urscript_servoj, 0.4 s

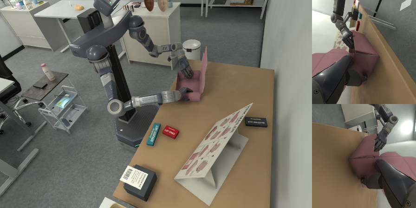R joints 37 61 -75 71 102 -58 -106, 579 -53 806, 53 31 -79, -38 92 10, 8, tips 15 48 123, 21 71 124, 4 71 125, -13 71 122, -27 89 109. L joints 78 34 -79 110 60 -62 -72, 493 190 805, 60 6 -80, -25 96 -12, 11, tips 15 -46 122, 21 -71 125, 4 -73 125, -13 -73 121, -28 -74 109. Torso joints 467. Base. Camera 906 -851 1694, -41 55 -72, 87 48 -13
servoj([0.6398, 1.0620, -1.3122, 1.2474, 1.7888, -1.0077, -1.8448]) # right
rq_move(234) # right
set_thumb([0.015, 0.048, 0.123]) # right
set_index([0.021, 0.071, 0.124]) # right
set_middle([0.004, 0.071, 0.125]) # right
set_ring([-0.013, 0.071, 0.122]) # right
set_little([-0.027, 0.089, 0.109]) # right
servoj([1.3546, 0.5860, -1.3833, 1.9145, 1.0394, -1.0746, -1.2615]) # left
rq_move(226) # left
set_thumb([0.015, -0.046, 0.122]) # left
set_index([0.021, -0.071, 0.125]) # left
set_middle([0.004, -0.073, 0.125]) # left
set_ring([-0.013, -0.073, 0.121]) # left
set_little([-0.028, -0.074, 0.109]) # left
set_torso([0.467])
set_base([0.000, 0.000, 0.0000])

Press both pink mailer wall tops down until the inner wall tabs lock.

servoj([0.6130, 1.0744, -1.3065, 1.2158, 1.7934, -1.0354, -1.8476]) # right
rq_move(212) # right
set_thumb([0.014, 0.044, 0.123]) # right
set_index([0.021, 0.077, 0.124]) # right
set_middle([0.004, 0.076, 0.125]) # right
set_ring([-0.013, 0.075, 0.122]) # right
set_little([-0.028, 0.093, 0.108]) # right
servoj([1.3057, 0.6157, -1.3572, 1.8876, 1.0475, -1.0850, -1.2448]) # left
rq_move(205) # left
set_thumb([0.015, -0.042, 0.122]) # left
set_index([0.021, -0.076, 0.125]) # left
set_middle([0.004, -0.079, 0.125]) # left
set_ring([-0.013, -0.079, 0.121]) # left
set_little([-0.028, -0.080, 0.109]) # left
set_torso([0.466])
set_base([0.000, 0.000, 0.0001])
